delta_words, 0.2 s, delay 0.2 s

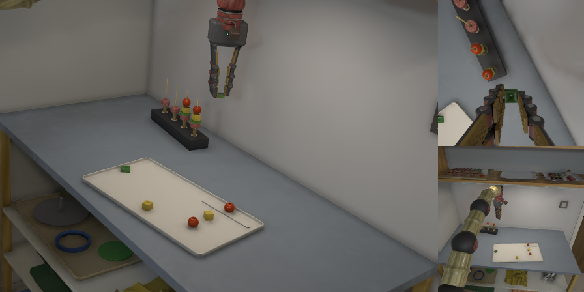R 66 514 1562, 0 100 0, 98 0 21, 21. Base. Camera 691, 5 40 92, 99 -12 0

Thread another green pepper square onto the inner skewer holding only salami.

R left 65 up 5 away 74 ccw 12 close 6 B500500500
